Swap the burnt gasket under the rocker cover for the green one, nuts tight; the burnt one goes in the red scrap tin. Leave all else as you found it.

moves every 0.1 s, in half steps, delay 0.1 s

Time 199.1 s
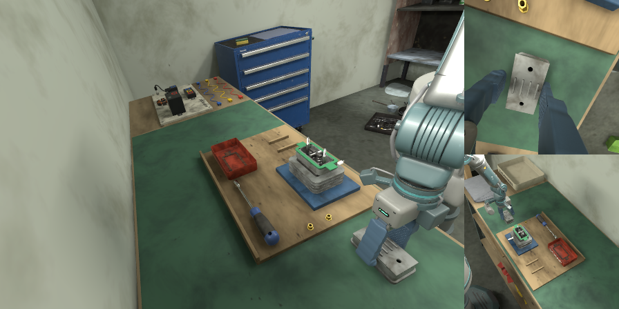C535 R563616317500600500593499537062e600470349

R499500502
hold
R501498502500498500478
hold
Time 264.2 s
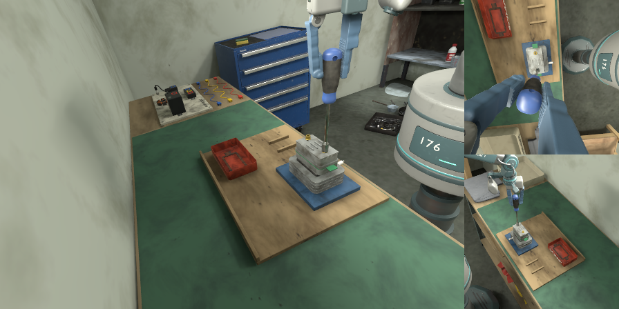C535 R547543363500600501597501476031e629440390

R498496486500612500500
R496496487498612501500
R495498489499612502500
R491498492499612502500
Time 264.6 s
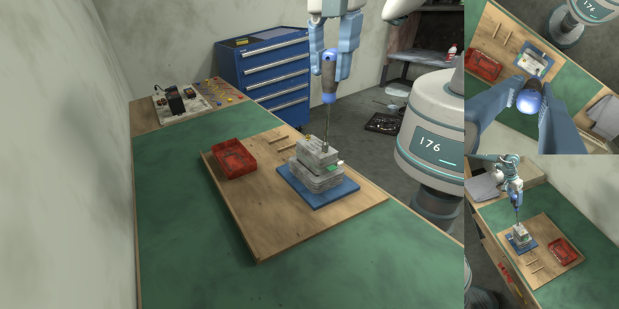C535 R545543360500600501547501412031e627441389

R489498493498612501500
R487498498498612501500
R487498500501610502500
R489498503501610502500
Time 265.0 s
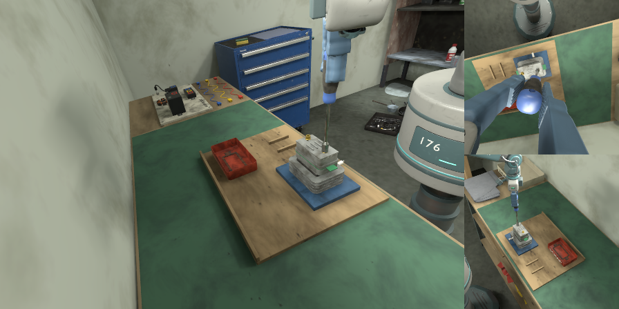C535 R542543359501600500466501406031e624442388

R491498505501604502500
R493498506501588502500
R495498506501572502500
R495498506500566500500
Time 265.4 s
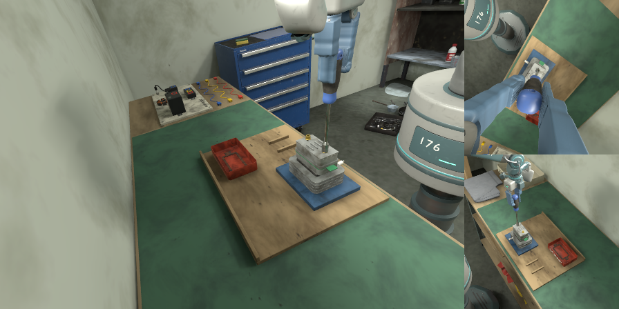C535 R540543360501600500415500447031e623442388

R498498507500566500500
R498498507501568502500
R500498508501568502500
R500498508500568500500
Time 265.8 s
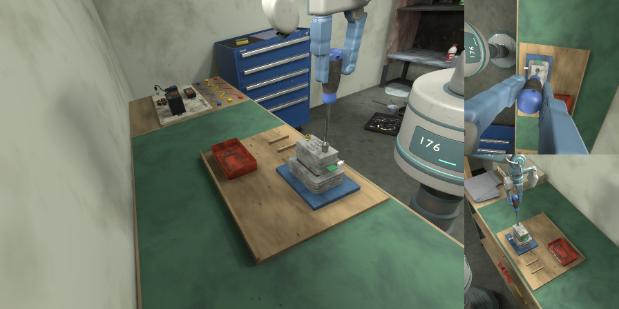C535 R539543362500600499400500492031e623443389

R502498508502568499500
R504498507502570499500
R504498505502560499500
R503498503502536499500
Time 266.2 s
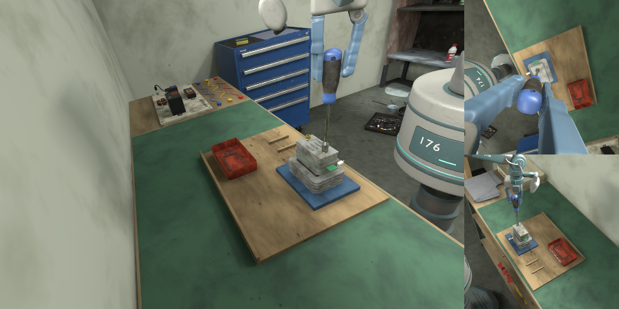C535 R539543364500600499407501536032e623442389

hold
hold
R503496497500498500500
R503494497500492500500
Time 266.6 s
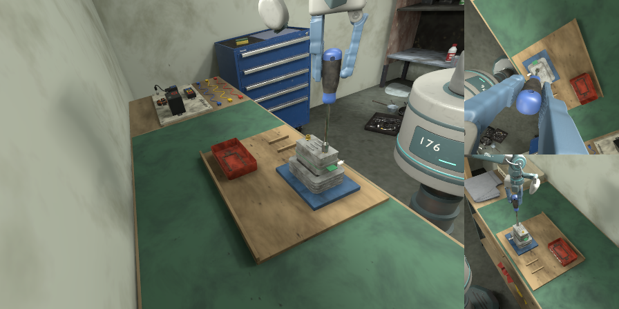C535 R539543364500600500408500540032e623442389

R503484497500490500500
R504474499500488500500
R503470503500470500500
R500470506498448501500
